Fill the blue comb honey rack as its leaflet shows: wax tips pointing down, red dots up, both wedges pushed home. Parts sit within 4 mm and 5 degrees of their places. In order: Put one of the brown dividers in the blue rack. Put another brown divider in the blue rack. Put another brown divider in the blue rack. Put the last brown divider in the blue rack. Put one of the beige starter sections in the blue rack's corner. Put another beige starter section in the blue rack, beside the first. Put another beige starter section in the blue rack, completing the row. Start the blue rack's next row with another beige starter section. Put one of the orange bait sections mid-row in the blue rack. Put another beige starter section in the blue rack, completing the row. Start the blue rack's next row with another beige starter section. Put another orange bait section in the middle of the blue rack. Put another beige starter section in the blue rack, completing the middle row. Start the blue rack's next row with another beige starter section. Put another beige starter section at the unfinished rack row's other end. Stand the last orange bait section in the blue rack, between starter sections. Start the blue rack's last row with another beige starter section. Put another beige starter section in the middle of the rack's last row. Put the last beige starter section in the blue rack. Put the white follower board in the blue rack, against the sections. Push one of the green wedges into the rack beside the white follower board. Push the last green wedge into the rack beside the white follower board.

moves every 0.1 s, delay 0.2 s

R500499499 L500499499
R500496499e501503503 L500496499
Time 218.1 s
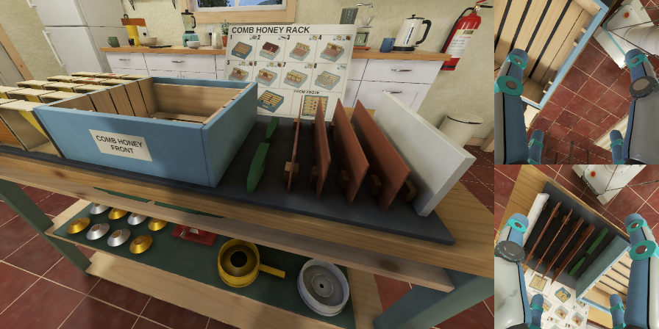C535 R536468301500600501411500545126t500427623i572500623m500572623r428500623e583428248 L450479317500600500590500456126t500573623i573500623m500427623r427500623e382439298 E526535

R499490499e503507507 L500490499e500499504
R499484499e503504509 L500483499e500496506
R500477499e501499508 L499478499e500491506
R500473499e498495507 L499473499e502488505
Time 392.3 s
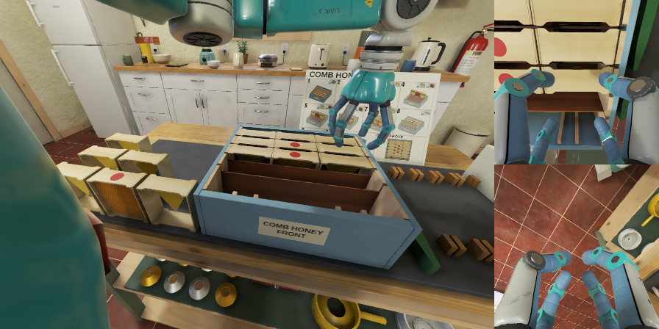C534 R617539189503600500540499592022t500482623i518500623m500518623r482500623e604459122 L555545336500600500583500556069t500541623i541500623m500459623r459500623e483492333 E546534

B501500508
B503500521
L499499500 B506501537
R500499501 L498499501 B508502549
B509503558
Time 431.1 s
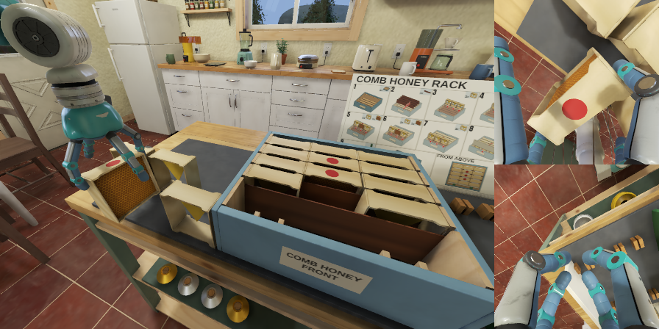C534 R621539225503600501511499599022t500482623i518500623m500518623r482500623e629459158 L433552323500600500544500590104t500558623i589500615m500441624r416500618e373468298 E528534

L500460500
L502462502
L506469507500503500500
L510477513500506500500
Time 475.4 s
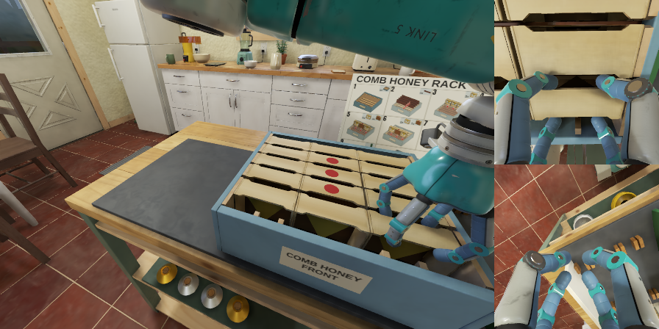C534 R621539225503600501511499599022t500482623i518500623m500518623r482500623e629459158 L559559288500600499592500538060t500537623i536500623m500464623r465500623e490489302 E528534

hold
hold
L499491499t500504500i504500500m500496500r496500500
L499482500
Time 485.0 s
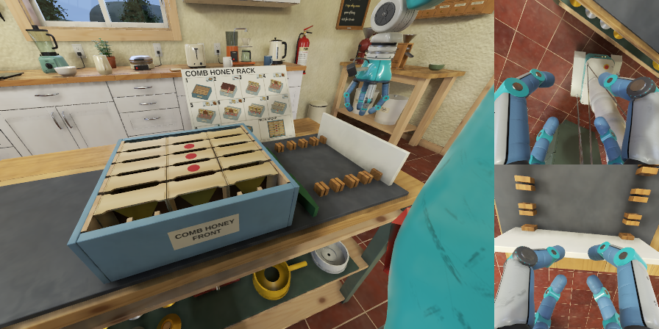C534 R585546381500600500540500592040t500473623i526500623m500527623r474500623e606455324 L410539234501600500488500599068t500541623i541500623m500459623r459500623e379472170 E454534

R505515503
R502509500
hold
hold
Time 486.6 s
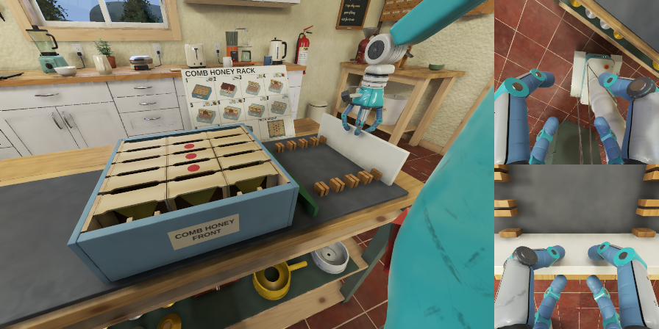C534 R588562384500600500544500590040t500473623i526500623m500527623r474500623e603464328 L410539234501600500488500599068t500541623i541500623m500459623r459500623e379472170 E454534

Rt500505500i495500500m500495500
Rt500505500i495500500m500494500r506500500
Rt500505500i495500500m500495500r506500500
Rt500505500i495500500m500494500r506500500
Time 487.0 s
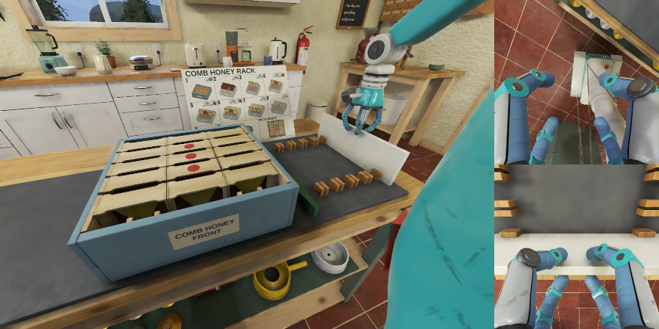C534 R588562383500600500544500590031t500478623i522500623m500522623r479500624e603464328 L410539234501600500488500599068t500541623i541500623m500459623r459500623e379472170 E454534

Rt500505500i495500500m500494500r506500500
Rt500505500i495500500m500494500r506500499
Rt500501500i495500500m500494500r501500499
Rt500506497i492500496m500491496r510500495
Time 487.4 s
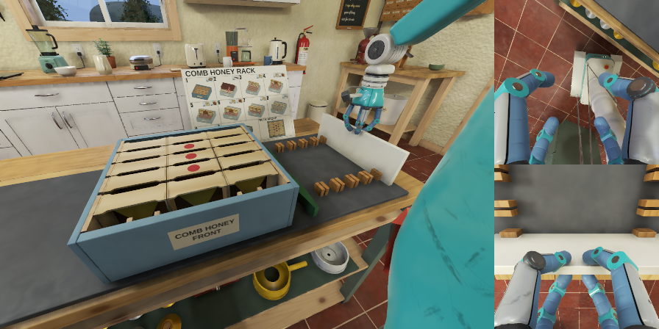C534 R588562383500600500544500590020t500483624i517500623m500517624r484500624e603464328 L410539234501600500488500599068t500541623i541500623m500459623r459500623e379472170 E454534

Rt500516491i479500487m500478486r524500486
Rt500524483i468500475m500468474r534500474
R501497500t500525482i467500473m500467472r535500472
R500489500t500524483i468500474
R500479500t500523484
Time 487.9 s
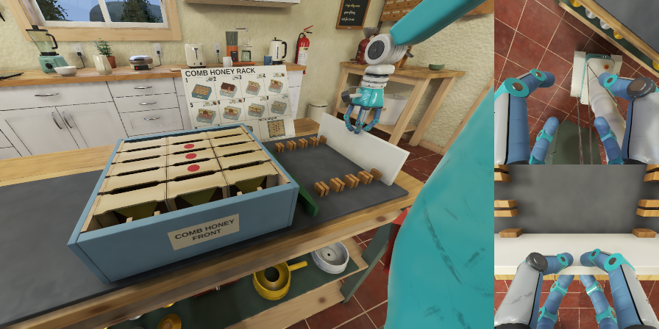C534 R588562383500600500544500590014t500486622i515500622m500513623r487500623e603464328 L410539234501600500488500599068t500541623i541500623m500459623r459500623e379472170 E454534

R500464500
R500451499
R500445499
R499445499
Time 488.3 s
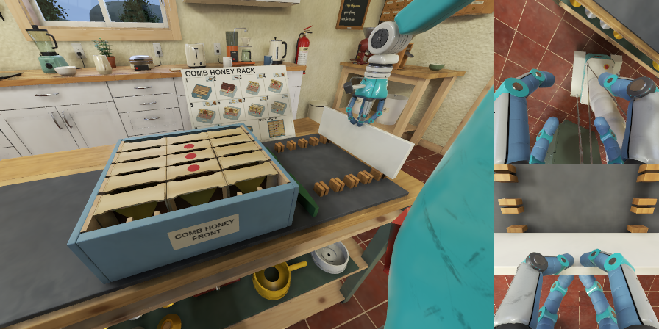C534 R588551383500600500544500590013t500486622i515500622m500513623r487500623e605456324 L410539234501600500488500599068t500541623i541500623m500459623r459500623e379472170 E454534

R496450497
R492457493500498500500
R484472487500493500500
R475487482499488500500
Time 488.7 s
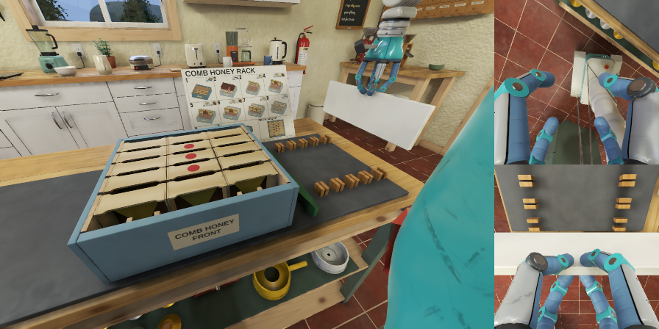C534 R587529382500600500543500590013t500486622i515500622m500513623r487500623e608447318 L410539234501600500488500599068t500541623i541500623m500459623r459500623e379472170 E454534

R466495476499484500500
R461498471500482500500e503499496
R458498468500482500500
R456497467500482500500
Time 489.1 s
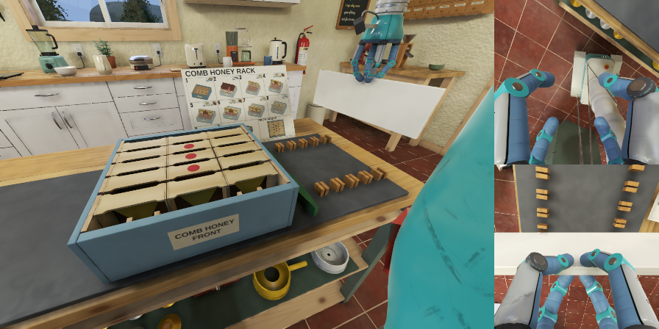C534 R574524374501600500525500597013t500486622i514500622m500513623r487500623e609444315 L410539234501600500488500599068t500541623i541500623m500459623r459500623e379472170 E454534

R457498467499482500500
R457499468499482500500
R457499468500482500500
R457498468500482500500
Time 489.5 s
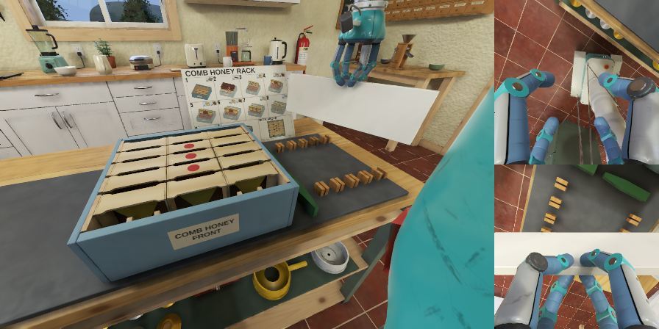C534 R555523359501600500497500600013t500486622i514500622m500513623r487500623e607446318 L410539234501600500488500599068t500541623i541500623m500459623r459500623e379472170 E454534

R457498468499482500500
R457498468499482500500
R458498468499483500500
R457498468500483500500
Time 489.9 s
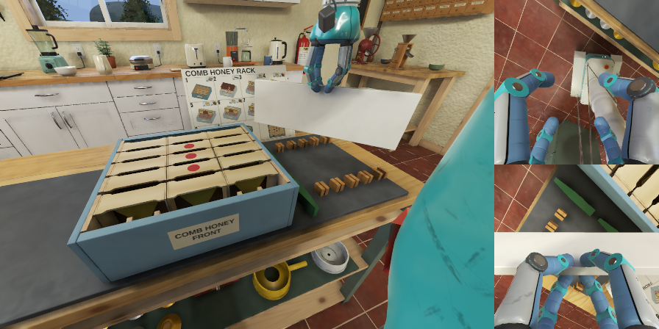C534 R536523346502600500470501595013t500486622i514500622m500513623r487500623e601454327 L410539234501600500488500599068t500541623i541500623m500459623r459500623e379472170 E454534

R457498468500482500500e459523527
R457498468499482500500e455521525
R457499468499482500500e450521522
R458499468500482500500e445518517
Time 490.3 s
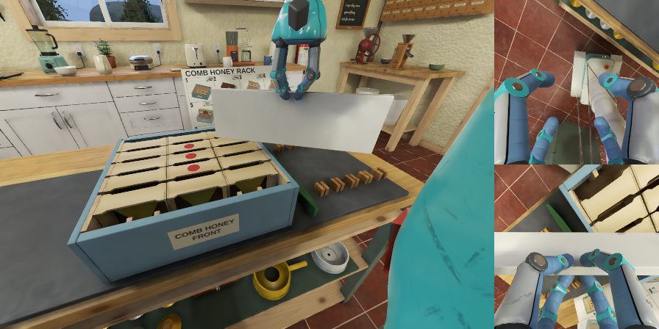C534 R516524332503600500445501583013t500486622i514500622m500513623r487500623e584464339 L410539234501600500488500599068t500541623i541500623m500459623r459500623e379472170 E454534

R458498468500482500500
R458497468500482499500
R459498468500483500500
R461499470499484500500
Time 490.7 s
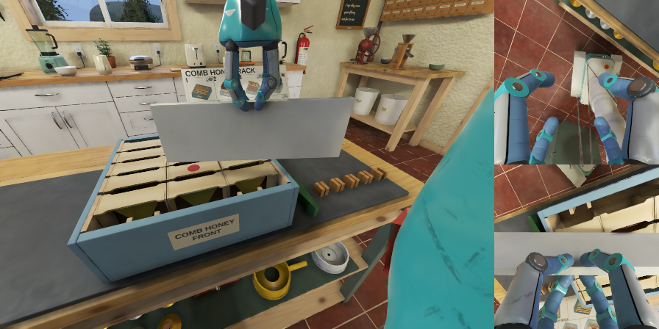C534 R497523318503600501424502565013t500486622i514500622m500513623r487500623e559471345 L410539234501600500488500599068t500541623i541500623m500459623r459500623e379472170 E454534

R470500477499486500500
R479501483500489500500
R489506490
R495510495
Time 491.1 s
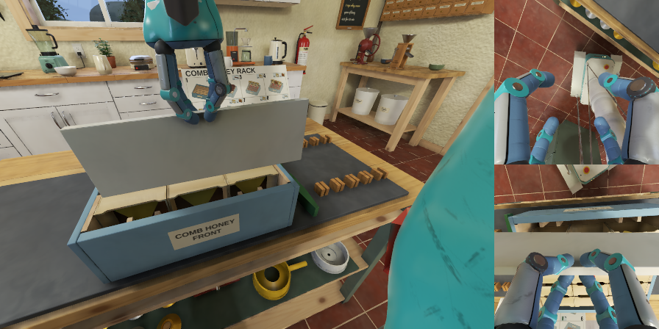C534 R482524307504600501411503546013t500486622i514500622m500513623r487500623e539475344 L410539234501600500488500599068t500541623i541500623m500459623r459500623e379472170 E454534

R498507498500500501500
R500501499t500522485i467499474m500467472r534499473
hold
hold
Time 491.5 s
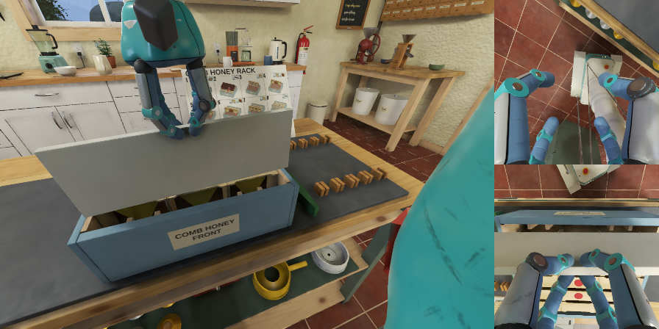C534 R479528305503600501410502543013t500486622i514500622m500513623r487500623e537477343 L410539234501600500488500599068t500541623i541500623m500459623r459500623e379472170 E454534

R500501501501500500500
R500504503503500500500
R500506502
R500506500
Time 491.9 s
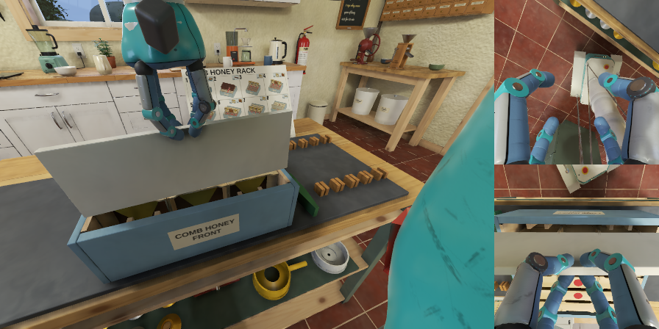C534 R479528305503600503410502543013t500486622i514500622m500513623r487500623e537478343 L410539234501600500488500599068t500541623i541500623m500459623r459500623e379472170 E454534

R501506499
R500505499
R499503498
R497502498
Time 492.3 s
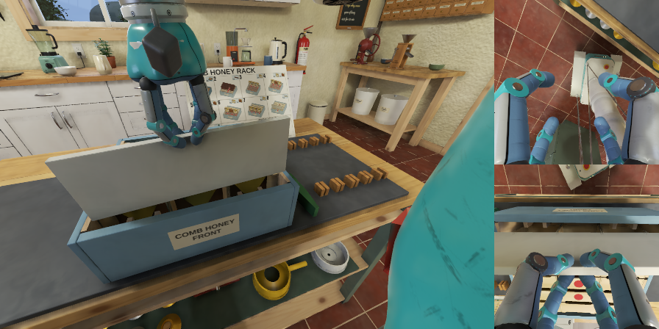C534 R479532306503600504410501543013t500486622i514500622m500513623r487500623e537480343 L410539234501600500488500599068t500541623i541500623m500459623r459500623e379472170 E454534

R498501499500500501500
R500501499
R502502499499500502500
R502503500499500502500
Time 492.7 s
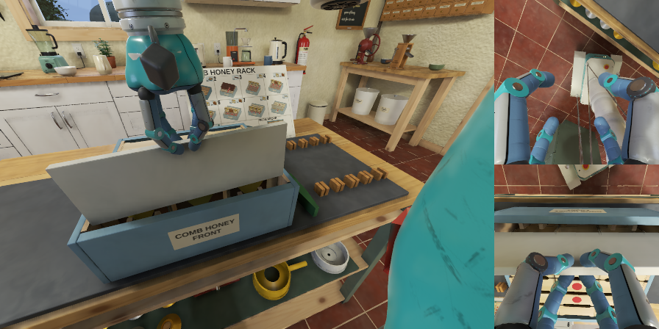C534 R478534306503600504410501543013t500486622i514500622m500513623r487500623e537480343 L410539234501600500488500599068t500541623i541500623m500459623r459500623e379472170 E454534

R503504500500500502500i467499474m500467471r533499474
R503506500500500502500
R502508500
R502512500
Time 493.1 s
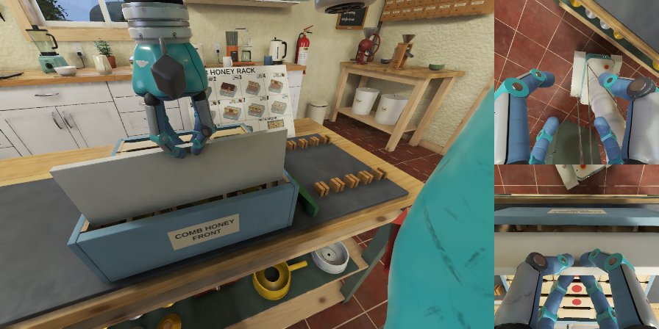C534 R478536306500600503410499543013t500486622i514500622m500513623r487500623e539482343 L410539234501600500488500599068t500541623i541500623m500459623r459500623e379472170 E454534

R502520499
R502528499
R501532500
R501532500
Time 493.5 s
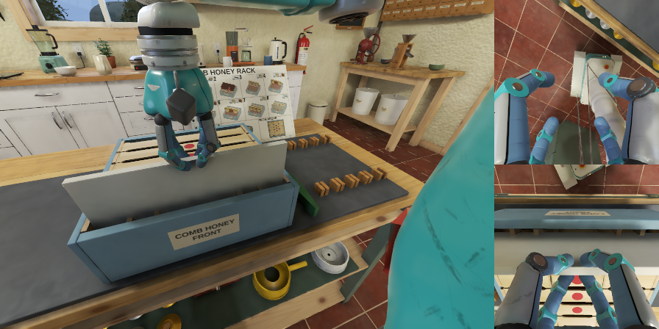C534 R479544306500600503410498543013t500486622i514500622m500513623r487500623e540488343 L410539234501600500488500599068t500541623i541500623m500459623r459500623e379472170 E454534

R501525499501500501500
R501516498503500502500
R501510499503500501500
R501507499502500501500t500517490i474499482m500473480r527499482
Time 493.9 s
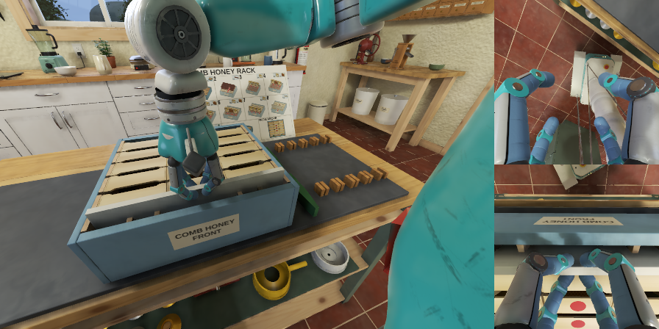C534 R479557306499600504410497543013t500486622i514500622m500513623r487500623e541494341 L410539234501600500488500599068t500541623i541500623m500459623r459500623e379472170 E454534

R500503499t500506497i490500495m500490494r510500495
R501501499501500500500t500499500i501500500m500501500r499500500
Rt500498500i502500500m500502500r498500500
Rt500497500i504500500m500503500r497500500
